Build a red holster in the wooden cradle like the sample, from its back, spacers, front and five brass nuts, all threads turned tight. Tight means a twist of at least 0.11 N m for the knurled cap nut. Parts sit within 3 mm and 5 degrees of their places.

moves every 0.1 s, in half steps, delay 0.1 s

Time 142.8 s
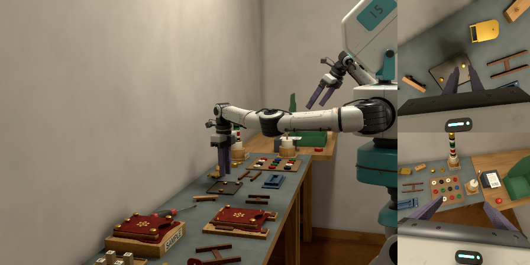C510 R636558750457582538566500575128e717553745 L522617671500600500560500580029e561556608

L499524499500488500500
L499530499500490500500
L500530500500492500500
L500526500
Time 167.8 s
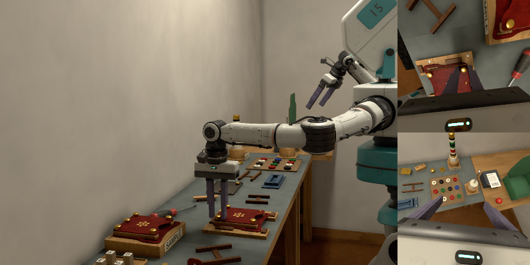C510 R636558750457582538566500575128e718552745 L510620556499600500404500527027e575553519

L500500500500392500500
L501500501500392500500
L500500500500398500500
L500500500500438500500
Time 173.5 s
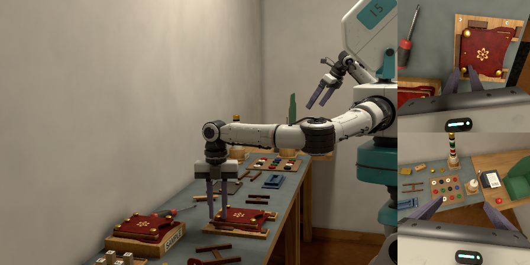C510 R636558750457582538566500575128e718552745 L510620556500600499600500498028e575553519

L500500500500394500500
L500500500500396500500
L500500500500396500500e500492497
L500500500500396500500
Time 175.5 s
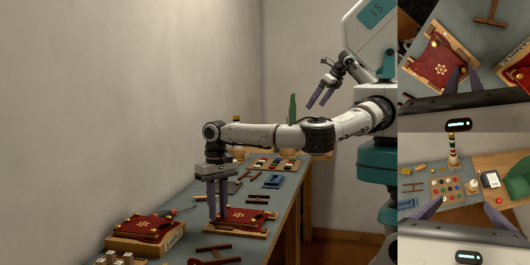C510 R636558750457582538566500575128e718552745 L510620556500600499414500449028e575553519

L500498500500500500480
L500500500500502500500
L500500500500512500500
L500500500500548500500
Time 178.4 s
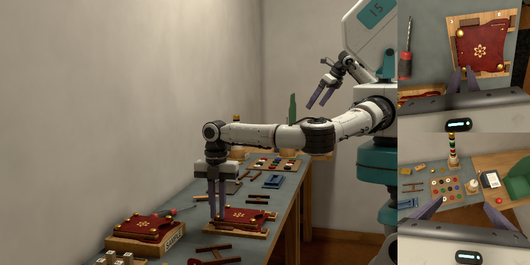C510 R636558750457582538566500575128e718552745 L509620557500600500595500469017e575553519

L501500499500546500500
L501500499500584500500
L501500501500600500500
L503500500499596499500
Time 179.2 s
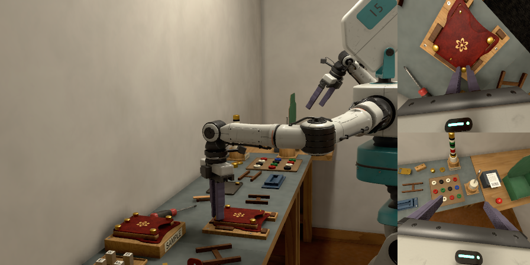C510 R636558750457582538566500575128e718552745 L510620557500600500546500411017e575553519

hold
L501500499500502500512
hold
hold
hold
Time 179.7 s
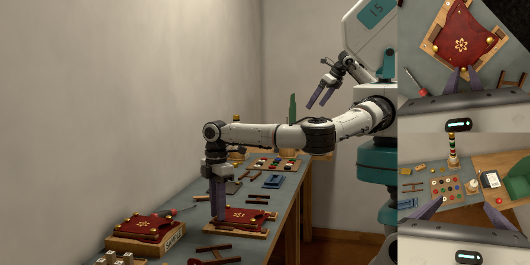C510 R636558750457582538566500575128e718552745 L510620556500600500545500411029e575553519

L499496501500498500500
L499476504500490500500
L500456511500484500500
L503458535500478500500
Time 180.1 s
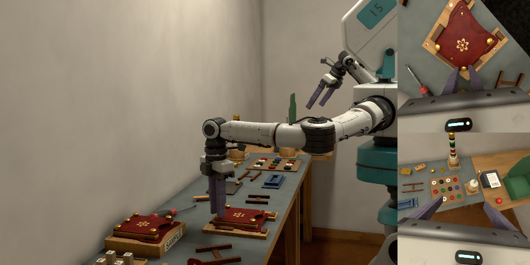C510 R636558750457582538566500575128e718552745 L510617557500600500549500413029e575553519

L503472558500474500500
L504488575500474500500
L504496583500472500500
L506498590500468500500
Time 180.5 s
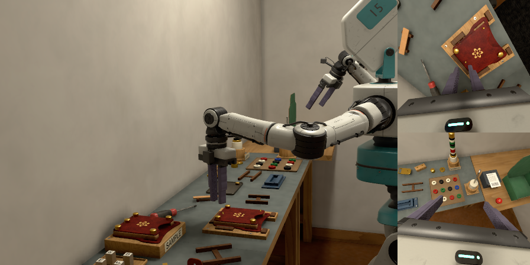C510 R636558750457582538566500575128e718552745 L511611571499600500565500424029e570557525

L508500595501466499500
L508502600501466499500
L508502603500464500500
L506500604500464500500e469506572
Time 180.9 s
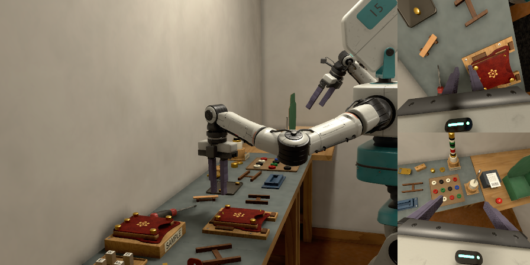C510 R636558750457582538566500575128e718552745 L512611592500600500583500444029e563564538

L506500604500464500500e471494572
L506500602500464500500e474490574
L506500599500466500500e480486571
L506500593501468501500e485488566
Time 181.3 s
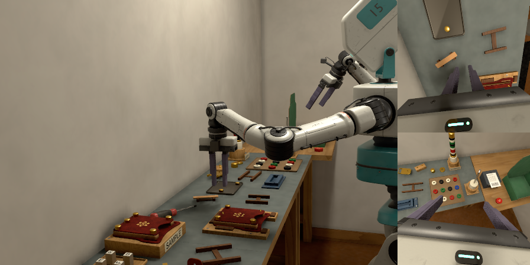C510 R636558750457582538566500575128e718552745 L514611615500600499595499469029e556564555

L507500586501468501500
L506502579501472501500
L504504575500474500500
L504506569500476500500
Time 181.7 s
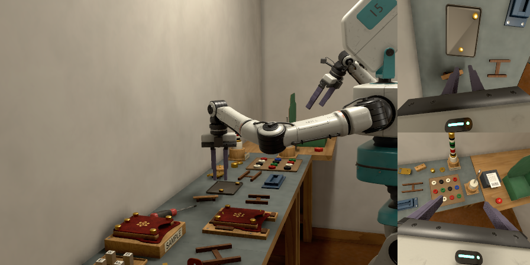C510 R636558750457582538566500575128e718552745 L515612634500600499600500492029e554562571

L505512559501478501500
L503524538501480501500
L501534520501484501500
L500524508
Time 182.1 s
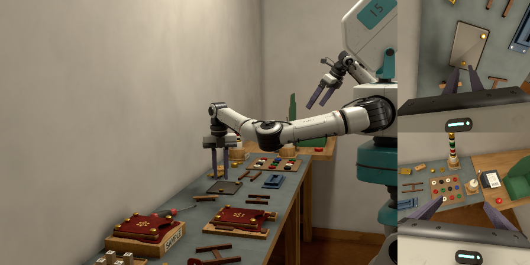C510 R636558750457582538566500575128e718552745 L516615645500600499600500509029e555563583

L500508500500498500500
L500500500
hold
L500502500
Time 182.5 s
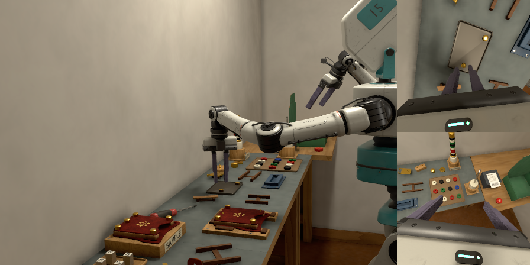C510 R636558750457582538566500575128e718552745 L516617646500600499599500511029e555564584

L500514500501498499500
L500528503
L500530503
L500526500501498501500
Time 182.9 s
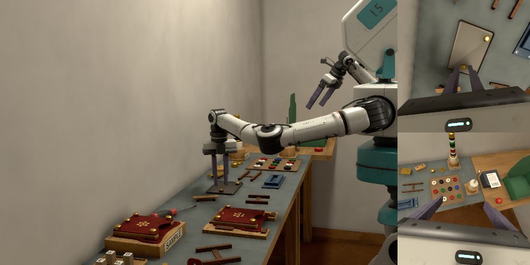C510 R636558750457582538566500575128e718552745 L516622646501600500599499512029e555565584

L500520500
L500516500500500500500
L499510501
hold
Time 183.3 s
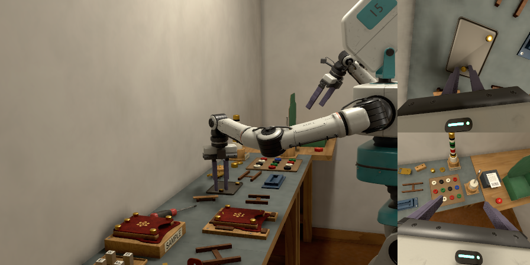C510 R636558750457582538566500575128e718552745 L516626646500600500599500513029e556567583

hold
hold
L500500500500500500478
hold
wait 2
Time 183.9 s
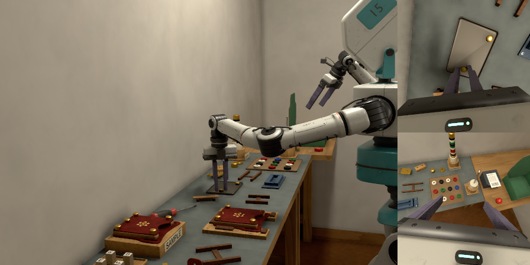C510 R636558750457582538566500575128e718552745 L516626646500600500599500513017e556567583

hold
hold
L500486500500488500500
L500462500500464500500
L503444494500444500500
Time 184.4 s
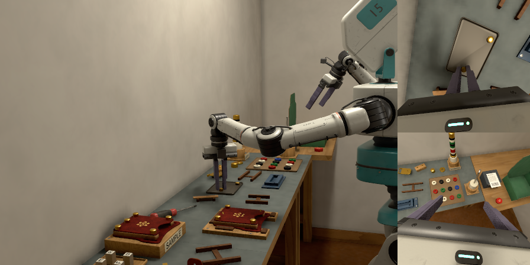C510 R636558750457582538566500575128e718552745 L516624646500600500598500520016e556567583

L507438484500436500500
L512448467499430499500
L519464444499424499500e494484439
L527480427499418499500e496480414
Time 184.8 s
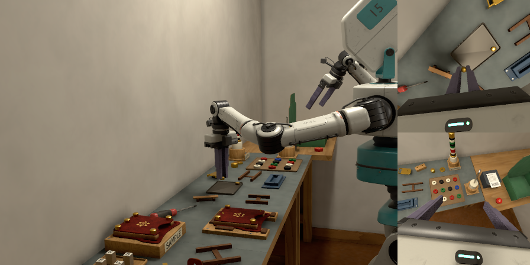C510 R636558750457582538566500575128e718552745 L518612641499600500575500566016e555564580

L531492417500412497500e502478401
L534500411500408497500e512490399
L538500407500404497500e521498402
L536500405500400497500e528496403
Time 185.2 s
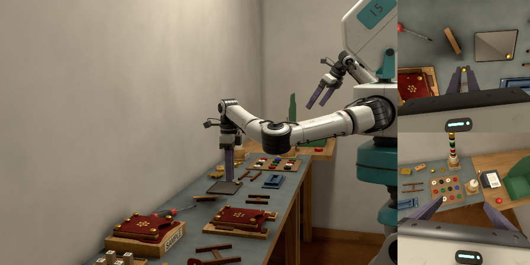C510 R636558750457582538566500575128e718552745 L525610622499600501516500599016e555560558

L536502405500400497500e532490410
L536502408497404497500e538486412
L534500411499408499500e544478415
L531500417500412497500e548474419
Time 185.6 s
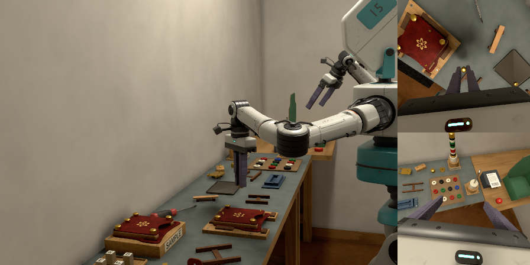C510 R636558750457582538566500575128e718552745 L533610601499600500445499583016e562558537

L528500423500418497500e547470432
L526502428499424499500
L526502434499430499500
L523502440499436499500
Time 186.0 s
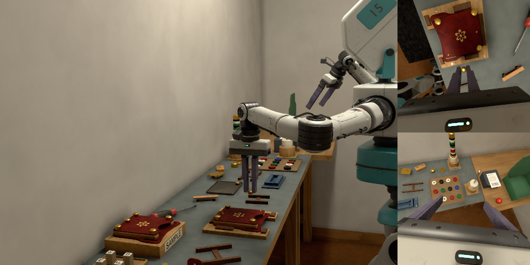C510 R636558750457582538566500575128e718552745 L539610584499600500407499536016e573551521

L521504446500442500500
L517510453500448500500
L514516461500454500500
L510522474499462499500
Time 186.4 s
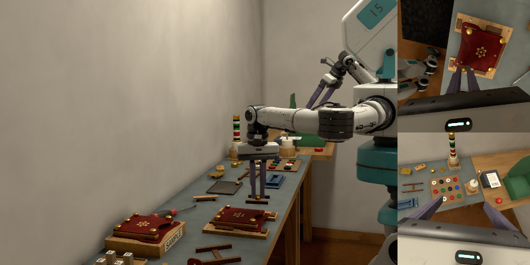C510 R636558750457582538566500575128e718552745 L543612573499600500400499493016e584544511

L504528490499466499500
L500522497500476500500
L500510500
hold
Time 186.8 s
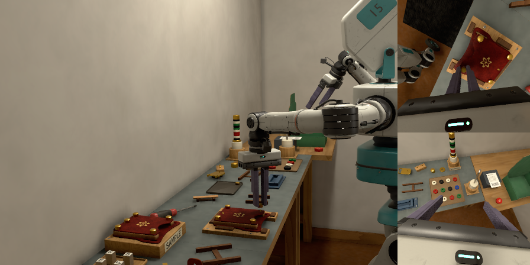C510 R636558750457582538566500575128e718552745 L544617570500600499404500471016e586542510

L500500500500500500500
hold
L500502500
L500504500
L503506500
L503506500
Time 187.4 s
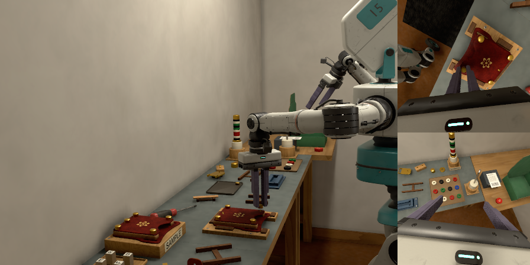C510 R636558750457582538566500575128e718552745 L544617570500600499404500471016e586542509

L500506500
L500506500
L500506500
L500504500
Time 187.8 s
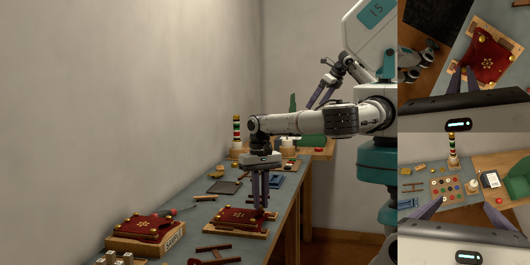C510 R636558750457582538566500575128e718552745 L544619570500600499404500471016e586542509

L500502500500524500500
L500502500500570500500
L500502500500598500500
L500502500500606500500
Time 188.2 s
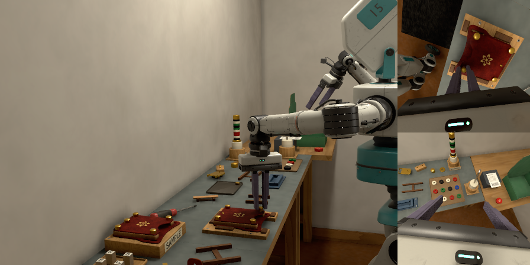C510 R636558750457582538566500575128e718552745 L544619570499600499400499496016e586541510

L500502500500608500500
L500502500500608500500
L500502500500608500500
L500502500500610500500
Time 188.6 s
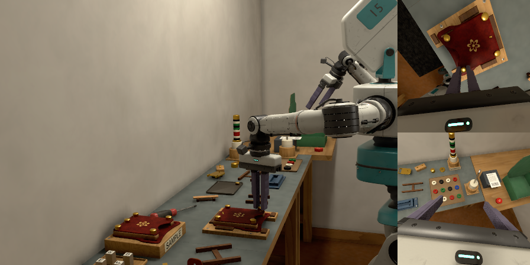C510 R636558750457582538566500575128e718552745 L544619570499600500429500570016e587541509

L500502500500610500500
L500502500500608500500
L500502500500608500500
L500502500500608500500e500508497
